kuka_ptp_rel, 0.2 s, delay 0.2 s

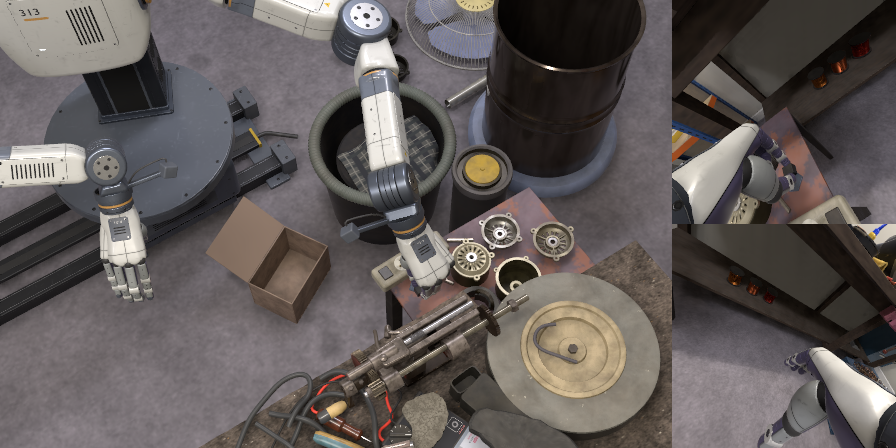R joints 92 8 -105 101 -128 80 -79, 516 73 572, 0 0 -100, 100 0 0, 96, tips 15 -12 123, 21 106 124, 4 106 125, -13 107 122, -28 104 102. L joints 54 64 -55 71 55 -55 34, 630 560 540, 0 1 -100, -91 -42 0, 3, tips 15 -33 124, 16 -58 126, 6 -44 65, -10 -41 57, -22 -41 52. Torso joints 340. Base. Camera 1323 405 2072, -49 1 -87, 14 99 -6

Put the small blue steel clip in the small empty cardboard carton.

L: PTP_REL {A1 -3.39, A2 4.88, A3 -0.24, A4 10.06, A5 -0.56, A6 0.26, A7 4.73}
L: GRIP(0.0)
L: SET_ring({ring_x -0.3, ring_y -1.2, ring_z -0.9})
